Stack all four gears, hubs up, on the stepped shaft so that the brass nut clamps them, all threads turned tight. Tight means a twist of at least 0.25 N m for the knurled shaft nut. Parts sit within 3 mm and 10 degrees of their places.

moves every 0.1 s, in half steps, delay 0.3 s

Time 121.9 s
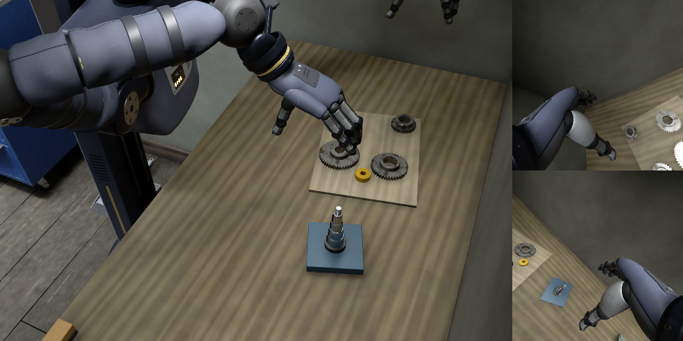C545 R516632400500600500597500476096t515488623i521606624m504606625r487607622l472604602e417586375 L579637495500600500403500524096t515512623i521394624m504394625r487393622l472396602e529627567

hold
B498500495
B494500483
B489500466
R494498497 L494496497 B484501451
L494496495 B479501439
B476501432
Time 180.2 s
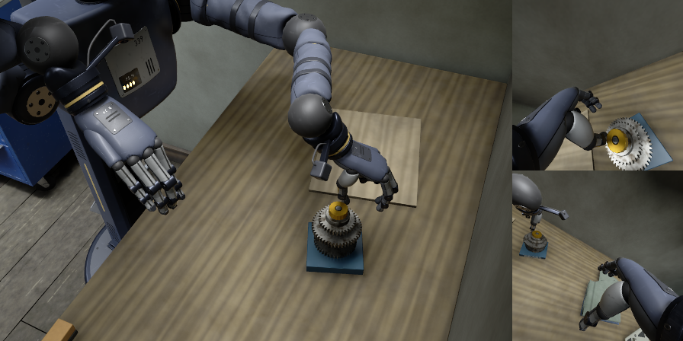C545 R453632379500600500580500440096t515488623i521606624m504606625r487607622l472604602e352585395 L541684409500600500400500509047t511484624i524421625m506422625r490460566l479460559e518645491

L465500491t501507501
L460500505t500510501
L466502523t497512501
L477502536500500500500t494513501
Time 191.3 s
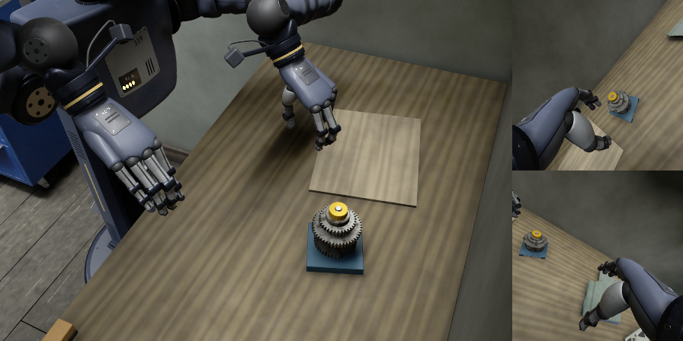C545 R453632379500600500580500440096t515488623i521606624m504606625r487607622l472604602e352585395 L515657429500600500430500571062t515492624i524415626m506415625r490460566l479461560e530635517

done
